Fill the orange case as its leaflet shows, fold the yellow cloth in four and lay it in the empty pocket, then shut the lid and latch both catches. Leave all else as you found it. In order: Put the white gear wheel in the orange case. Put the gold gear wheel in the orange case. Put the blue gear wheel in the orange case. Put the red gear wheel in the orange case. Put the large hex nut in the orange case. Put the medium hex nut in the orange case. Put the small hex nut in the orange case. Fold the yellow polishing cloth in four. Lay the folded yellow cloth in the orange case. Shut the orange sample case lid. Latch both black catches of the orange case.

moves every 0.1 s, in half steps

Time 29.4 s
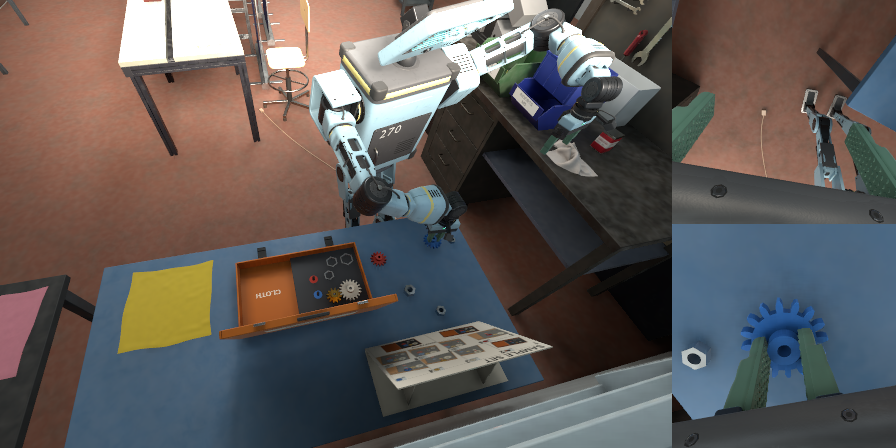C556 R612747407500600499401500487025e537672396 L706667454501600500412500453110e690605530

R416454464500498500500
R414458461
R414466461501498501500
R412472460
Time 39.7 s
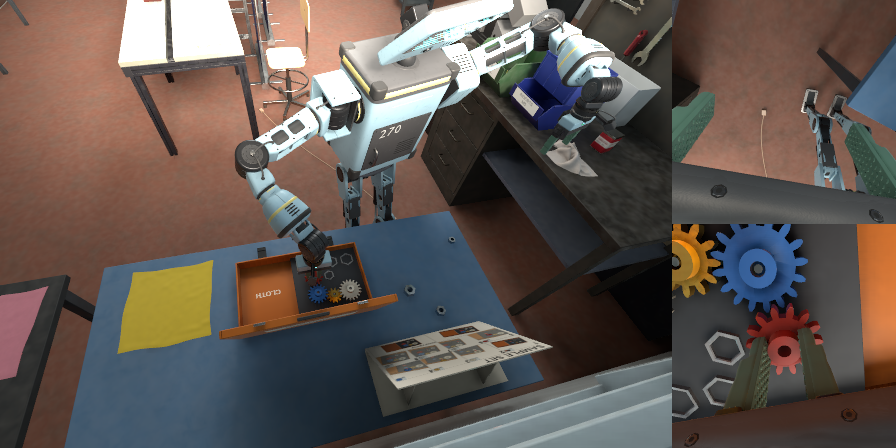C556 R497748365500600500402500478025e449658416 L706667454501600500412501453110e690604530

R500518500
R500518500
R500512500
hold
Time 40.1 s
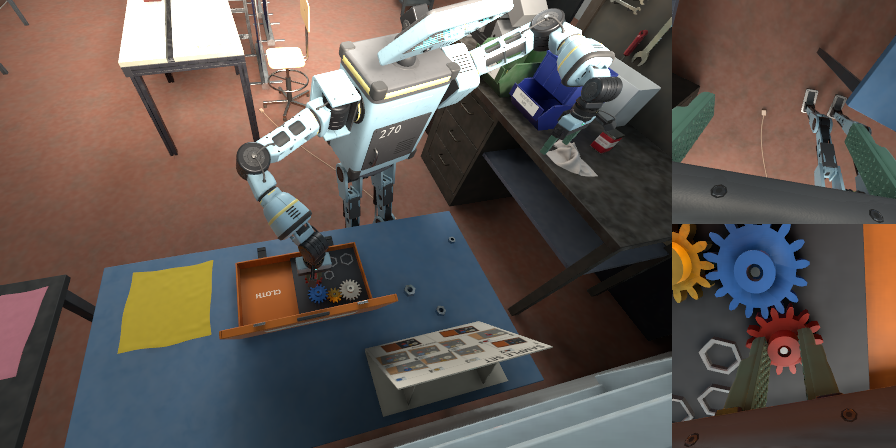C556 R497750365500600500402500478025e450659415 L706667454501600500412501453110e690604530

hold
R500500500500500500511
R500498500
hold
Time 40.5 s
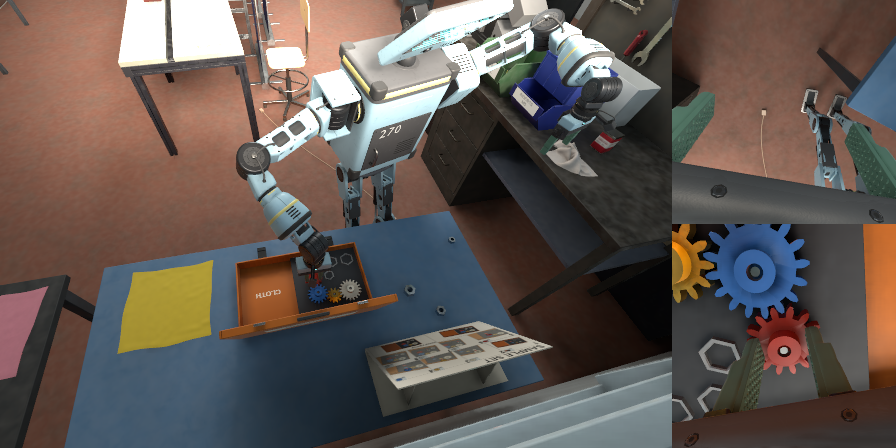C556 R497750365500600500402500478036e450659415 L706667454501600500412501453110e690605530

hold
R500498500
hold
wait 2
R504470501
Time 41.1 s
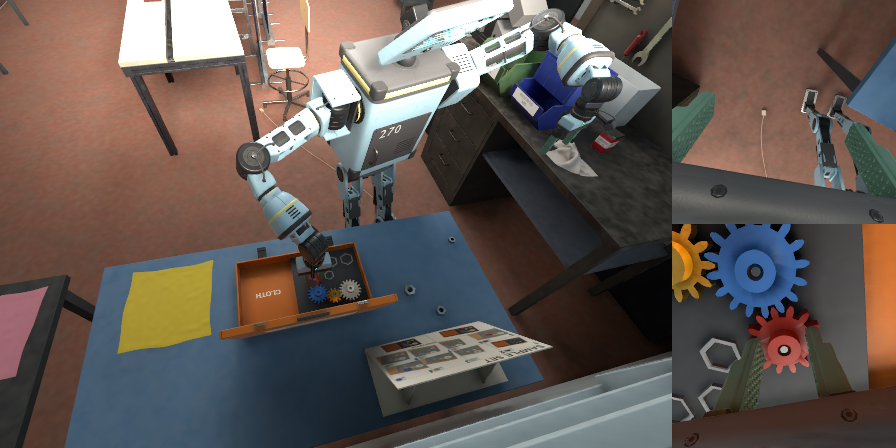C556 R497750365500600500402500478036e450659415 L706667454501600500412501453110e690604530

R514442499500498500500
R549452497500494500500
R583478495500490500506
R604492493501486501500
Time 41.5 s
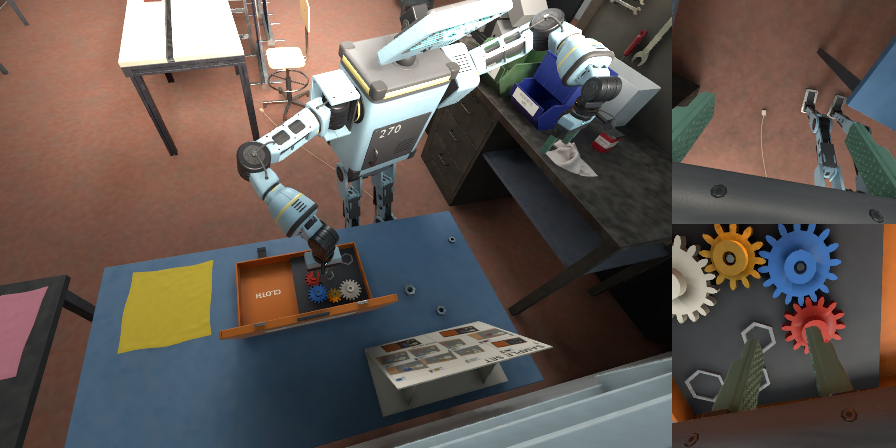C556 R507741365500600500404500474042e452658412 L705667454501600500412501453110e690604530

R607494490500484500507e567504445
R604494490500484500500
R604492490500484500508
R604492490500482500500
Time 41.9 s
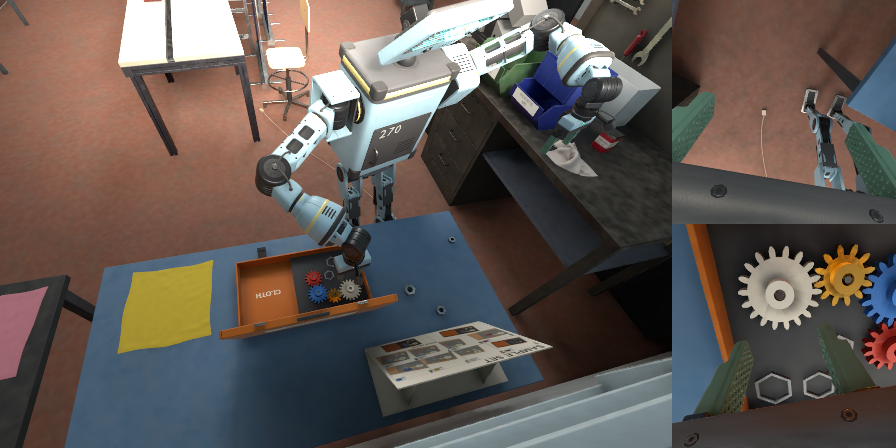C556 R530739362500600500407500462057e468659400 L706667454501600500412501453110e690604530

R603490489500480500508
R606490489499482499500
R604494490499482499507
R604502490500482500500
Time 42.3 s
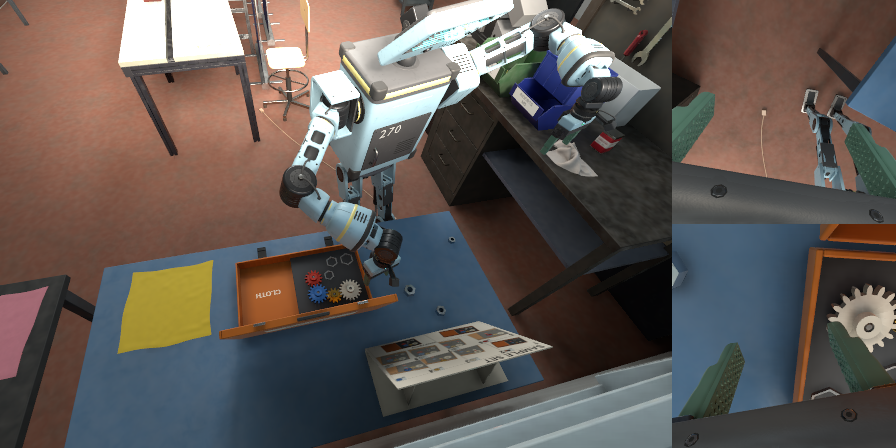C556 R554738360500600500414500449072e487661393 L706667454501600500412501453110e690604530

R603508489500484500504e600506481
R603516489500484500500
R597522489499486499500
R580530493499490499500
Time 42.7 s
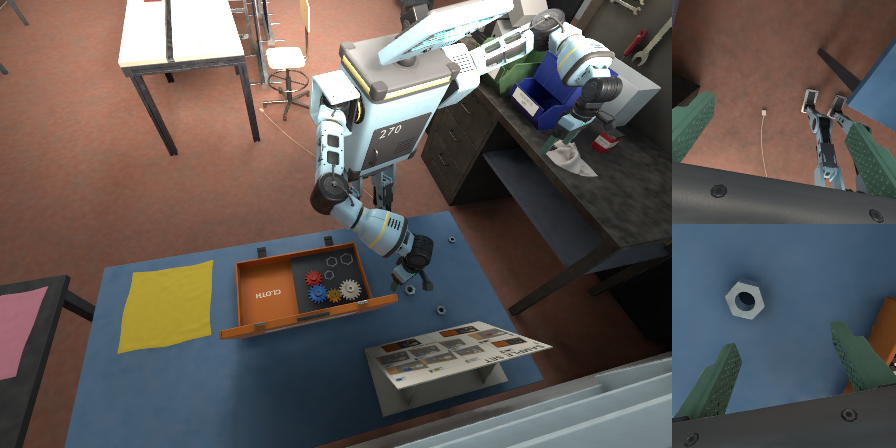C556 R576741358500600500421500439076e509664390 L706667454501600500412501453110e690605530

R561530493500492500500
R531520496500496500500
hold
hold
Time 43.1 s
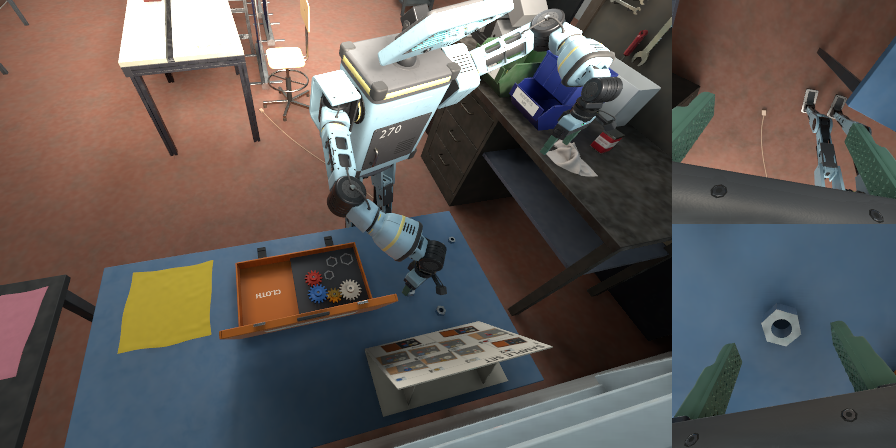C556 R584745357500600500423500437076e519667391 L706667454501600500412501453110e690605530

hold
R502530504500500500489
R503558506500502500488
R502562504
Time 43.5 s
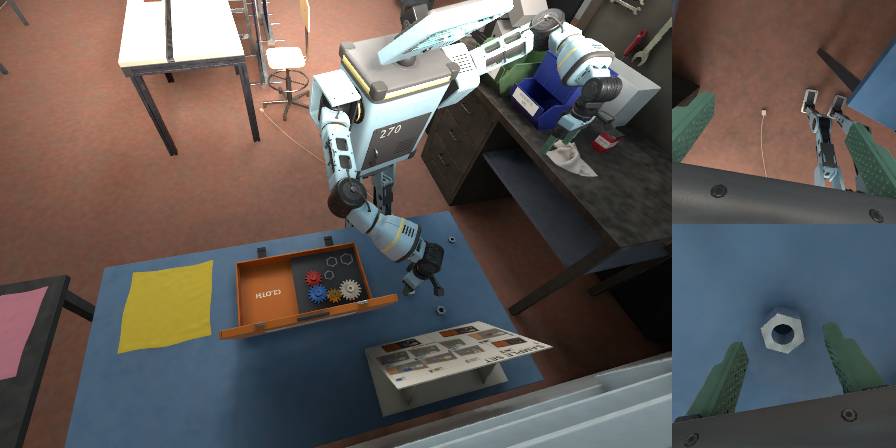C556 R584752357500600501422500437064e520670392 L706668454501600500412500453110e690605530

R503546500
R501524501
R499508501
hold
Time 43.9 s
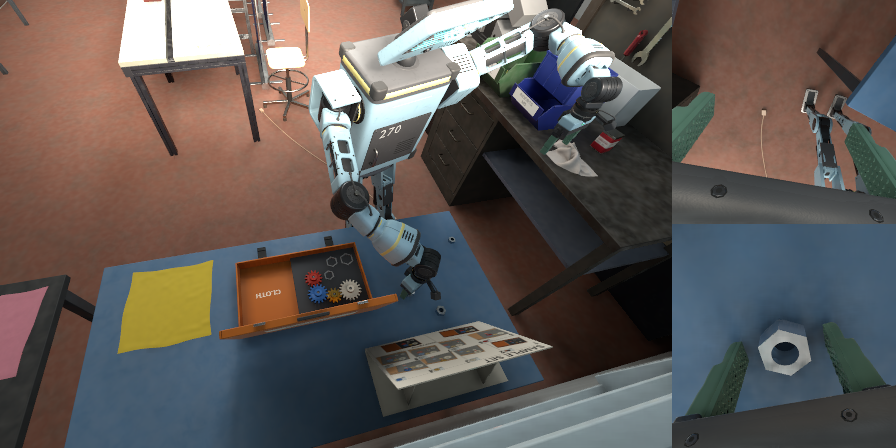C556 R585758358500600500422500437064e522674393 L706667454501600500412501453110e690605530

R500500500500500500461
hold
hold
hold
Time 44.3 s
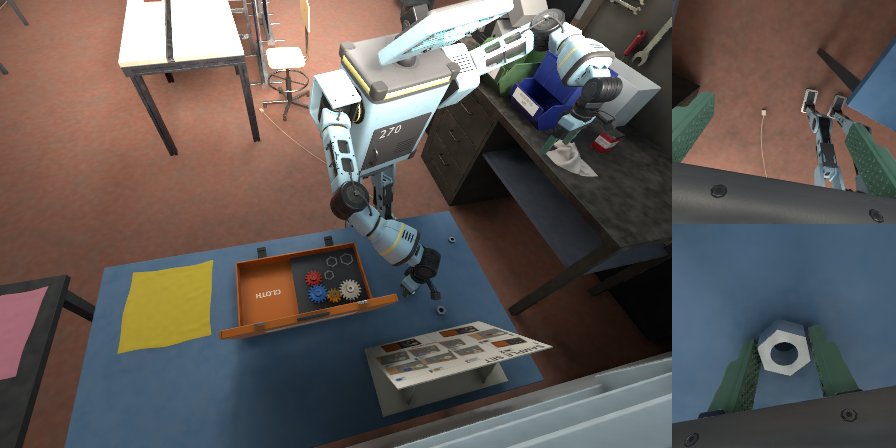C556 R585758358500600500422500437041e522674393 L706667454501600500412500453110e690605530

hold
hold
R496472502
R489444506
